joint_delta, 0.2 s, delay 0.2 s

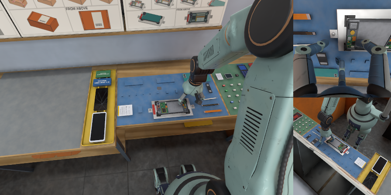R joints 6 24 118 -3 28 -64, 407 -59 857, 2 -4 -100, 50 87 -3, 77, tips 0 -47 146, 40 23 147, -40 23 147. Torso joints 254. Base. Camera 42 203 1488, 53 -6 -85, -10 -99 0

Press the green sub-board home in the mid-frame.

R502503494501503497500t500500500i500500500m500500500
